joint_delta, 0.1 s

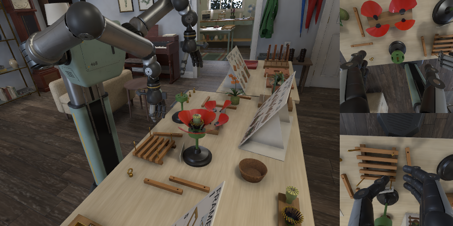R joints 110 0 -115 109 -60 12 90, 398 45 146, -1 -1 -100, -31 95 0, 30, tips 0 -25 145, 23 23 146, 0 23 146, -23 23 147. L joints 148 54 -134 124 -78 29 -120, 424 312 317, -1 0 -100, 0 -100 0, 126, tips 0 76 145, 23 -74 147, 0 -74 147, -23 -74 147. Torso joints 745. Base. Camera 970 -552 607, -56 68 -48, 79 60 -7

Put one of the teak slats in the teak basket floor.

R465428474427526488458499t500500500i500500500m500500500r500500500 L498499500501502499502500 T501 B500500500
